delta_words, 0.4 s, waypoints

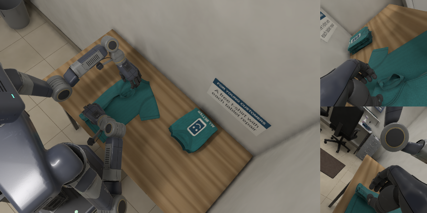R -207 1286 470, -22 95 22, -68 -31 66, 12, tips 16 36 122, 21 62 124, 4 64 124, -12 67 122, -28 69 109. L -33 1292 664, 5 100 -4, -77 6 63, 39, tips 15 -21 124, 21 -74 125, 4 -75 125, -13 -76 122, -28 -78 109. Base. Camera 2163, 9 92 39, 100 -10 0

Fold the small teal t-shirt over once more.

R left 1 down 18 near 6 tipaway 8 tipleft 8 open 12t499491502i500505501m500502501r500500500l500500500 L left 10 down 17 near 20 tipnear 2 cw 3 tipright 3 open 4t500502500i500498500m500499500r500500499l500500500
